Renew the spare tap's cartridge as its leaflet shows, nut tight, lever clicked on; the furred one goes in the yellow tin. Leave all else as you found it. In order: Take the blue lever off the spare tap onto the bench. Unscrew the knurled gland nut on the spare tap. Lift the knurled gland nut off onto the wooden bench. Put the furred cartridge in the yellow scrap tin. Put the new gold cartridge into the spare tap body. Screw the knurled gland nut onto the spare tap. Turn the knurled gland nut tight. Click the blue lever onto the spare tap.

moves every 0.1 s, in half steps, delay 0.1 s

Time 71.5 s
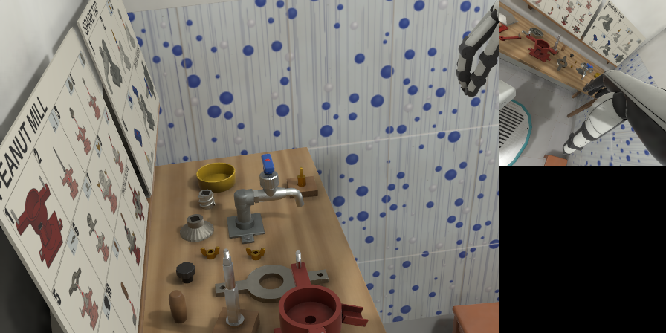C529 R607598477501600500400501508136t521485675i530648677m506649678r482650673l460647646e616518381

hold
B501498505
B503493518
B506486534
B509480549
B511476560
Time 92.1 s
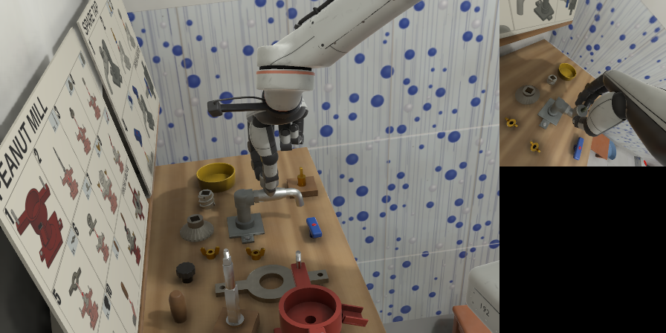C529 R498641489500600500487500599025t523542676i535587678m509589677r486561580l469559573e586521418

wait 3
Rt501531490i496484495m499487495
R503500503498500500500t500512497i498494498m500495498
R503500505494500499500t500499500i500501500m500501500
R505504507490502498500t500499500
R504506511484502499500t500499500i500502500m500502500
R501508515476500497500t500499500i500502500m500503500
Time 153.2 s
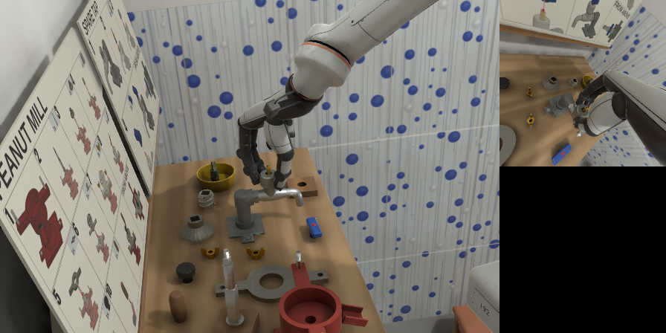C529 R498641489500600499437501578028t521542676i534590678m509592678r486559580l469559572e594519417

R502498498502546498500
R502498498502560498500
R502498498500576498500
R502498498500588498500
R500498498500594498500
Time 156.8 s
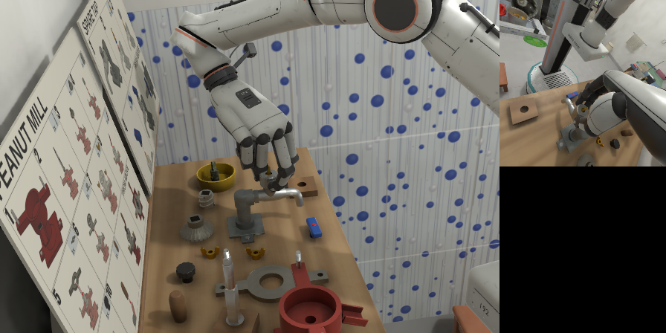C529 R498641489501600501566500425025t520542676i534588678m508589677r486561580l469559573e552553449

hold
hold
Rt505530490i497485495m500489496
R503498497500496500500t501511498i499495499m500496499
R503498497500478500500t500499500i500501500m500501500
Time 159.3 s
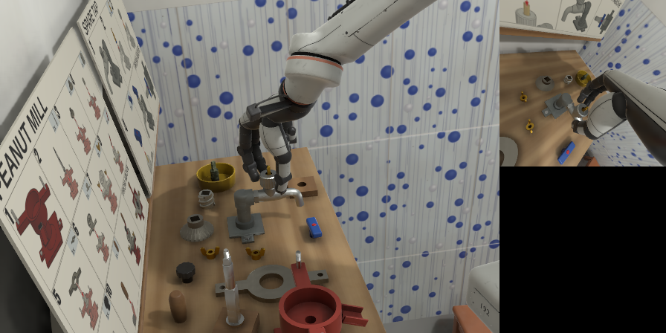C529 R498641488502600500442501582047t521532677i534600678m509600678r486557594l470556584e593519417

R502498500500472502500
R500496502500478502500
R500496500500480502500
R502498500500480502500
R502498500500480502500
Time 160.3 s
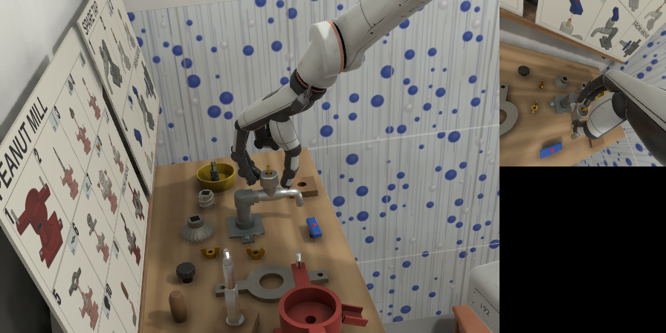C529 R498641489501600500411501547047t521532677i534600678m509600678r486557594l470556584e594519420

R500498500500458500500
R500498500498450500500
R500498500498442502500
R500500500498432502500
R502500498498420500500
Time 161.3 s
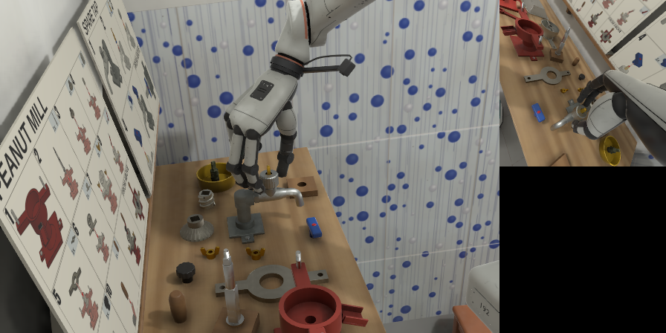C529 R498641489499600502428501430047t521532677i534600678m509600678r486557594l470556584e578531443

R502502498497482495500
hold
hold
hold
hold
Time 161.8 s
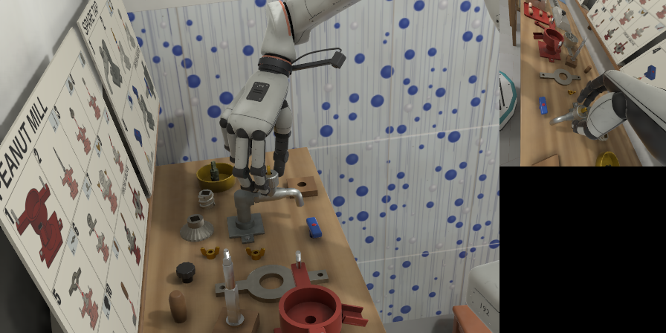C529 R498641489501600500443500418047t521532677i534600678m509600678r486557594l470556584e574535447

R502498498t500503500i500497500m500497500
R502498498500502500500t500505500i500495500m500494500
Rt500505500i500495500
R502498498502504500500t500504500i500495500m500494500
Rt500504500i500495500m500494500
R500498498500502500500t500504500i500495500m500494500
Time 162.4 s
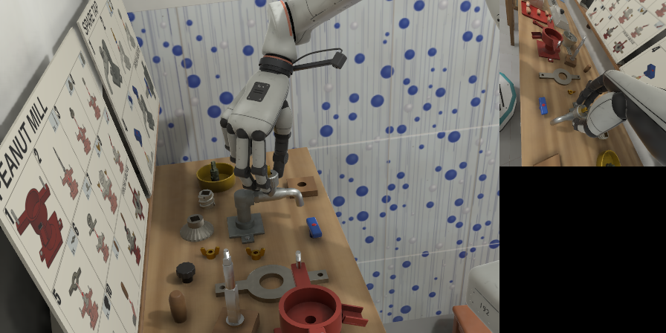C529 R498641489501600500441501419034t521538677i534594678m509593678r486557594l470556584e574535447

R500498498500502500500t500499500i500495500m500499500
R502498498500506500500t500499500i500495500
R502498498500524500500i500498500
R502500498500546500500t500506499m499496499r500500499
R502498500502572500500t501510498i499497499m499494498r500500496l500500497
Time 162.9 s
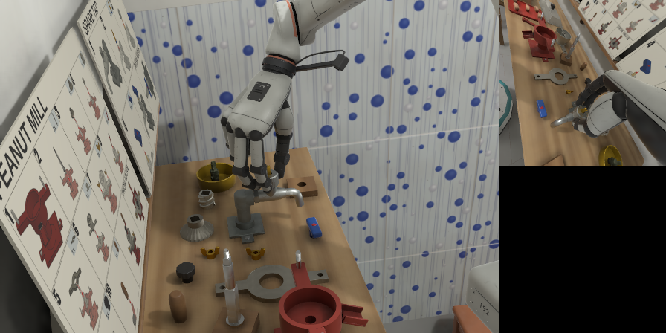C529 R498641489502600500431501427031t521538677i534588678m509591679r486557594l470556584e576533446

R502498498502592500500t501512497i499496498m500493497l501500496
R502496498503598503500i499495498m500494498r500500496
R502496498503592503500r500500496l501501496
R503496497504582501500r500500496
R503496497504566501500r500501496l500501497
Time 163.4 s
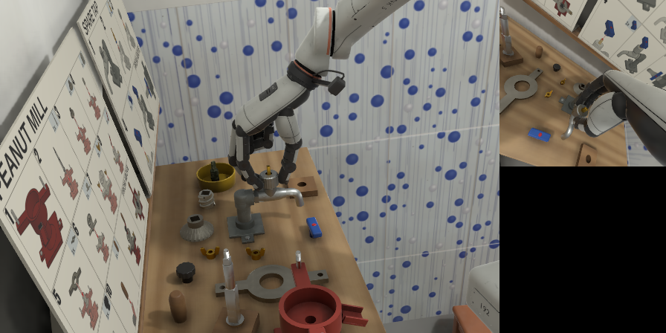C529 R498642489501600498400501501027t521541676i534589678m509590678r486557588l470557579e588523431

R503496497504554501500t502509499r500501496l500501497
R503496497504546501500
R502496498504538499500r499501496l500501497
R502496498502534498500
R500496498502528500500
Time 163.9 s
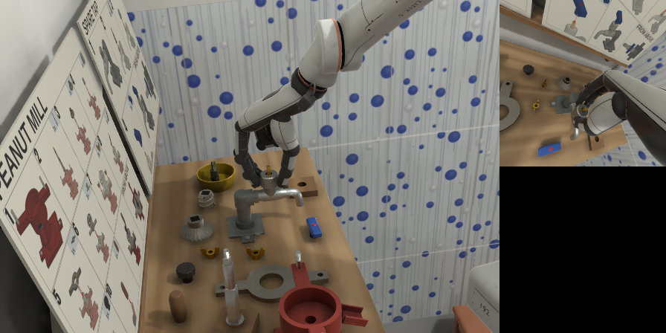C529 R498641489501600499411501545027t522542677i534589678m509590679r486558582l470558574e593520421

R502496498502524500500t500508498m500493497r500502498l500501498
R502496498502522500500
R500498498502520498500
R500496498500520498500r499502499
R502496498500522500500
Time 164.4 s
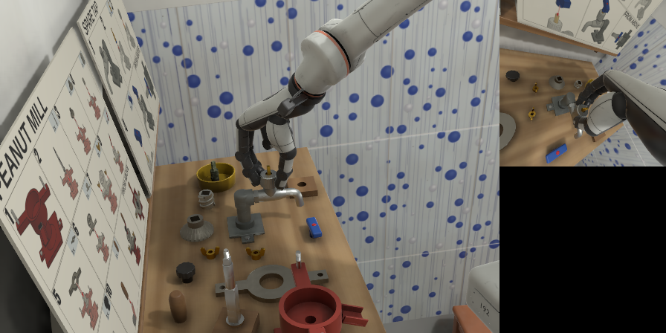C529 R498641489500600500423500564027t521541677i534589678m509590678r486560580l469559572e594519419

R503496497502524500500
R503496497502526498500
R502498498500532498500
R502498498500540498500
R503498497500552498500
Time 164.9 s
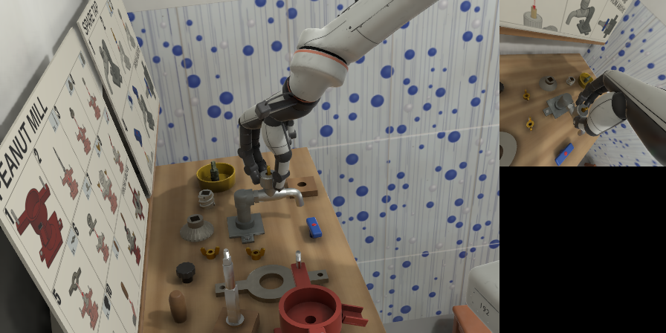C529 R498641489500600499442501582027t521542677i534589678m509591678r485561579l469560572e593519417

R502498498502566498500
R502498498502578498500
R502496498502590498500
R502496498501596496500
R500498498501600496500
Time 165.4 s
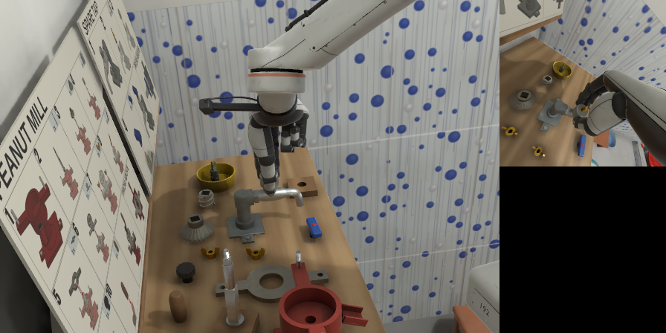C529 R498641489499600500518500598027t522541677i534589678m509590678r485561579l469560572e579523420

R500498498501602496500
R502498498498602498500
R502498498498602498500
R502498498498604498500
R502498498498596498500
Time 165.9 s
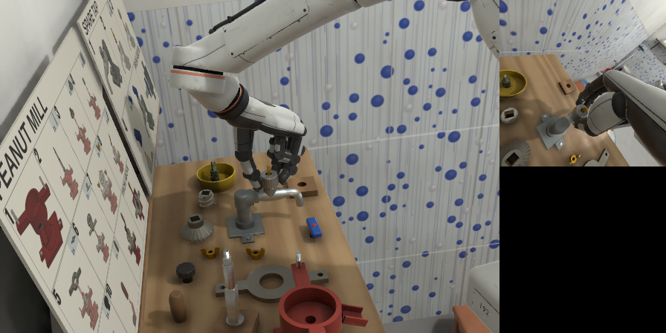C529 R498641489500600501587500549027t522541677i534589678m509589678r485561579l469560572e561534427

R502498498498576500500
R502498498498548500500
R502496498498524500500
hold
hold
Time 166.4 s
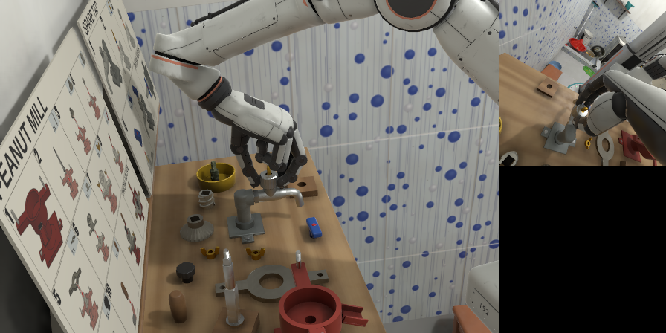C529 R498641489501600501600499501027t521541677i534589678m509589678r485561579l469560572e551545437

R503498497500518500500
R503498497500540500500t501519494i498490497m499490496r500499502l501499502
R502498498500564500500t503532489i497484495m499485494
R502498498500580502500t504538485i497481493m499482492r500500501
R502496498500572502500t503539486i497480493m499481492r500501499l500500499
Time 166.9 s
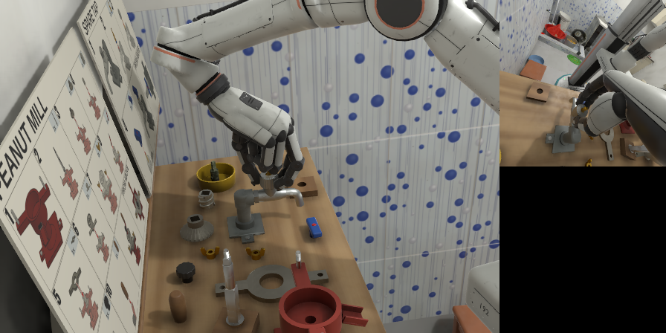C529 R498642489501600501594499465025t522542676i534588678m509588678r485560581l469559574e550549441

R502496498500552502500
R503496497500526502500r500501498l500501499
R503496497498508502500
hold
hold
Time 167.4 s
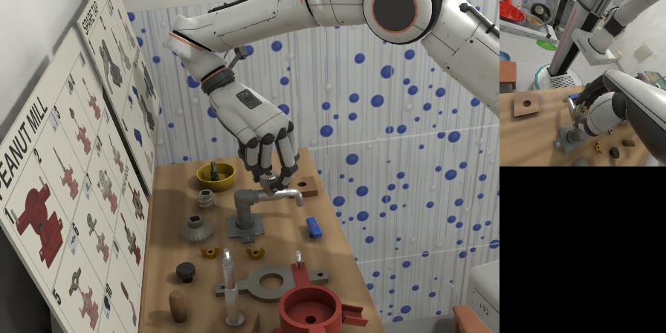C529 R498642489501600501577499436025t521542677i534587678m508588678r486561579l468560572e550553447

R503496497500514500500
R503496497500528500500
R502496498500532500500
R502496498500530502500
R503496497500518502500
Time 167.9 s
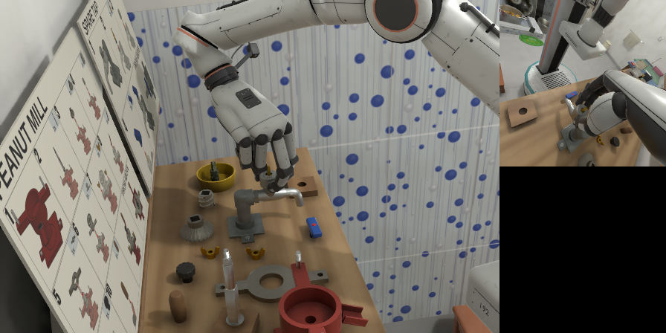C529 R498642489502600501564499423025t521542677i534587678m508588678r486561579l468560572e552553449

hold
hold
R503496497500498500500t503530490i497486495m500486494
R503496497500494500500t501510498i499495499m500495499
R502496498500476500500t500499500i500501500m500501500
R502496498500454500500i500501500
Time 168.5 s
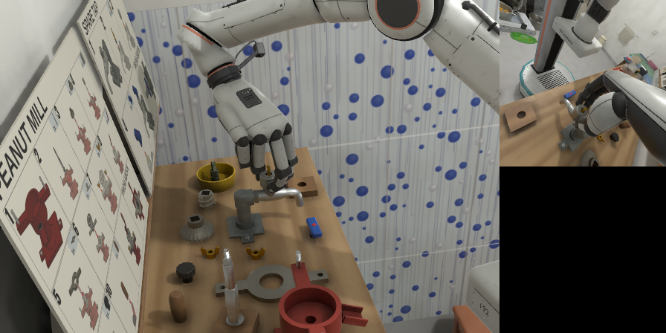C529 R498642489501600500561500421026t521541677i534587678m509588678r486561579l468560572e553552450

R500498498500428500500t499499500i500502500m500502500
R500498498500406500500t499499500i500502500m500502500
R502498498502396500500t499496500i500505500m500507500r500499502l500499502
R502498498502394498500t500492499i499511499m500511499r500500505
R502496498502392498500t500494500i499509500m500509500r500499506l501499505
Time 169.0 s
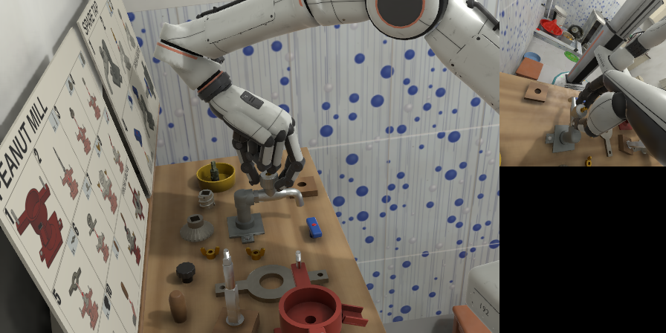C529 R498641489499600500597501478033t521537677i535592678m508592678r486561580l468559573e551548441

R502496500502394498500t501498500r500495507l502497508
R502496498502396498500r500496506
R500496498502396500500r500499506l500500504
R500496498502396500500r500501504l500500503
R502496498502396500500r500500503
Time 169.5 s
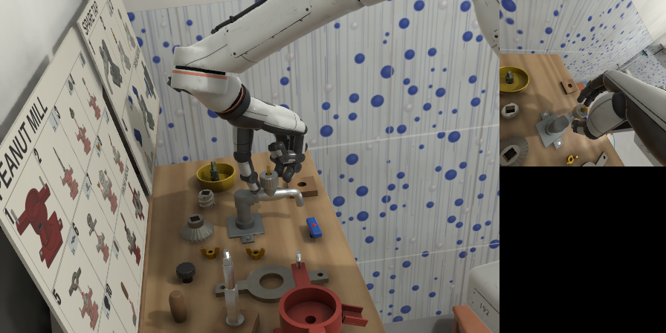C529 R498641489500600500572500570047t521532677i534601678m508601678r486557590l469556582e563532426

R503496497502398500500
R503496497502398502500r500500501l501499501
R503496497500402502500
R503496497499406504500
R502496498501420504500m501500500
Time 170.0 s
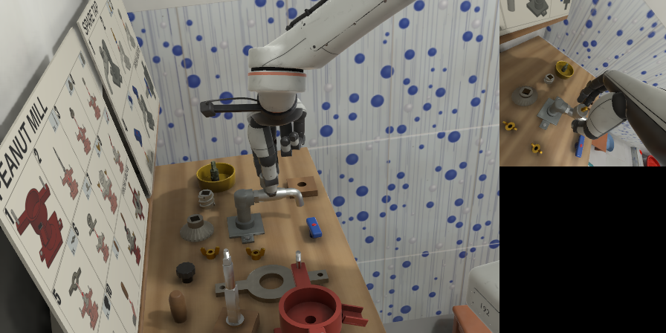C529 R498641489502600499485501599047t522532677i534601678m508601678r486557594l470555584e585521418

R502496498501438504500
R500498500500456502500
R502498500500472502500
R502498500502486502500
hold
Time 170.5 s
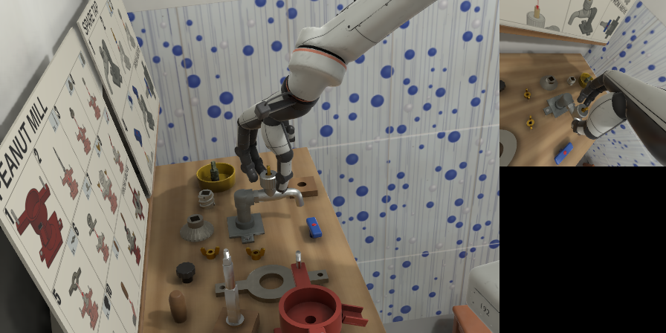C529 R498641488501600500436501577047t522532677i534601678m509601678r486557594l470555584e593519417

R500498500500498502500
hold
hold
Rt500501500m500499500
R500498500500502500500t500506500i500495500m500495500
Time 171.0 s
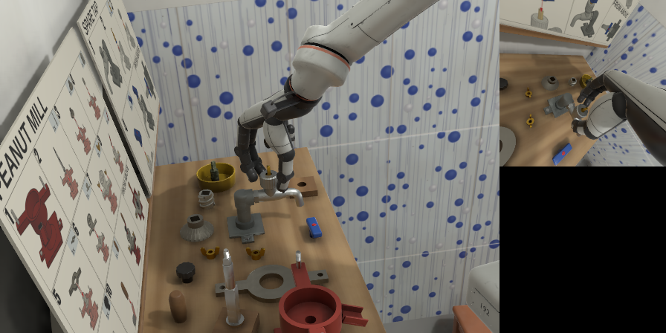C529 R498641488500600500434500576047t522532677i534601678m509601678r486557594l470555584e594519417

hold
R500500500500502500500t500505500i500495500m500495500
R500500500500504500500t500504500i500495500m500495500
Rt500504500i500495500m500495500
R500498500500502500500t500505500i500495500m500495500
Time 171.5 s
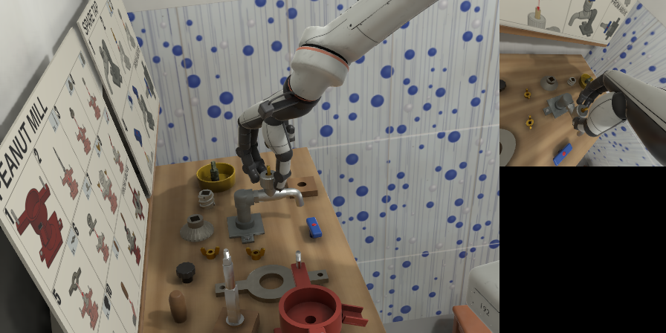C529 R498641489500600500436500577032t522540677i534593678m509593678r486557594l470555584e594519418

R500498500500504500500t499500500i500495500m500495500
R500500500500504500500i500495500m500500499
R502500498500508500500t500505499i500499500m500498499
R502500498500518500500t501511498i499499499m499497499r500500497l500501498
R502500498500534500500t502513497i499497498m499495498r500500496l501501496
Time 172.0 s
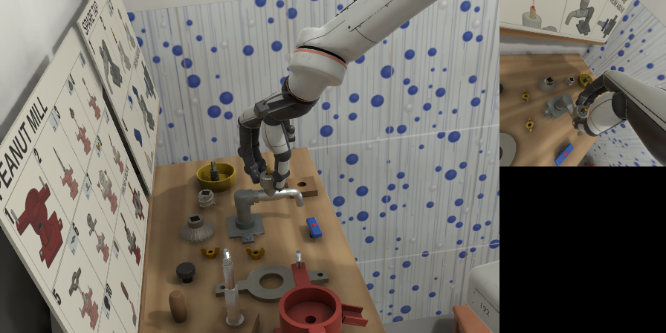C529 R498641489500600499441501581029t521540677i534590679m509591678r486557594l470555584e593519418

R500500500500552498500t502510497r500500496
R500500500502568498500t502510497i499495499m500494498r500500496l501501496
R500498500502582498500t501511498r500500496l501501497
R500498500502590498500t502511498r500501496l501501497
R502500500500592498500r500501496l500501497
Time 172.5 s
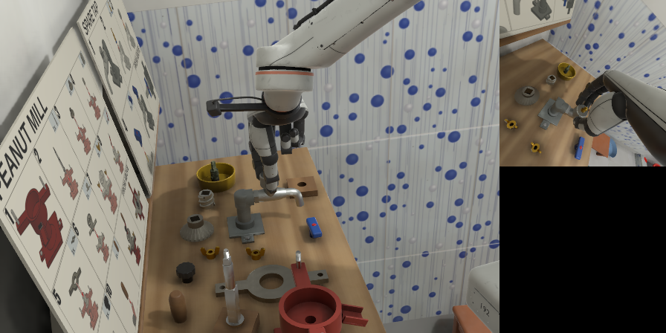C529 R497641489499600500496500600028t519541677i534590678m509591678r486557587l470557578e586521418

R500500500498594498500
R498500502499592496500t507512498m500497499r499501496l500501497
R500500500499594496500
R500502500498594498500t508512497r500501497l500501497
R500502502498594500500
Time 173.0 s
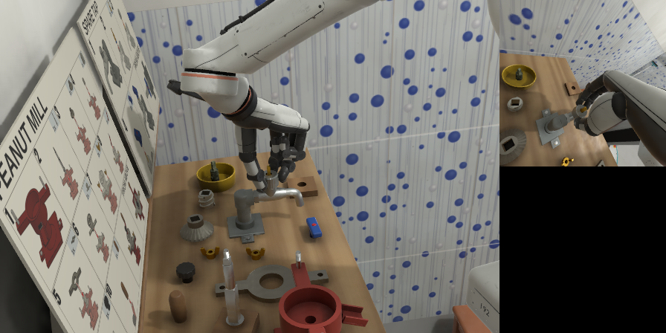C529 R498641489499600502575499566027t520541677i534589678m509590678r486558581l469559574e565531425

R502502500498592500500m500495498r500502498
R502502498496578499500
R502502498496558499500
R502502498496532499500
hold
